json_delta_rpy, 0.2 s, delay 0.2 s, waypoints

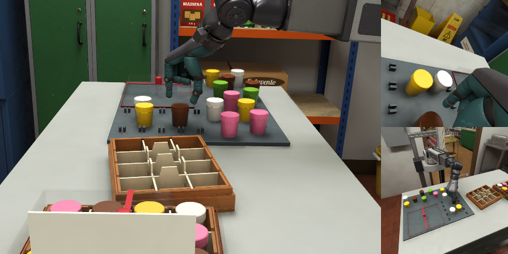R 716 0 962, 0 0 -100, 77 -64 0, 30, tips 15 14 122, 15 81 123, 6 36 87, -9 31 78, -18 32 70. Base. Camera 753 1011 1240, -6 -94 -33, -100 5 3

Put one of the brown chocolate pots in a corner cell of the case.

{"arm": {"position": {"x": 0.3, "y": 1.1, "z": -20.5}, "rotation": {"roll": 0.0, "pitch": 0.1, "yaw": 0.0}, "grip": 0.15, "thumb": {"thumb_x": 0.1, "thumb_y": 11.8, "thumb_z": 0.0}, "index": {"index_x": 0.1, "index_y": -10.0, "index_z": 0.0}, "middle": {"middle_x": -0.1, "middle_y": 0.0, "middle_z": 0.7}, "ring": {"ring_x": 0.0, "ring_y": 0.1, "ring_z": -1.0}, "little": {"little_x": 0.4, "little_y": -0.5, "little_z": 0.6}}, "base": {"forward": 0.2, "left": -0.3, "turn_left": 0.0}}
